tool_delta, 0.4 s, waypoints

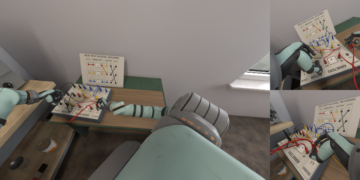R -236 553 325, -81 57 -16, -19 0 98, 1, tips 15 29 90, 17 48 91, 6 38 52. L -403 459 299, 38 93 1, 4 0 -100, 11, tips 14 -22 90, 14 -57 92, 6 -36 62. Base. Head -46 46. Camera 697, 4 75 66, 100 -5 0

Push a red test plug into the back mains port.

R488504522500506500499t502506497i501493496m500499501 L500500500500500500501t500500500i500500500m500500500 B500500500 E500500
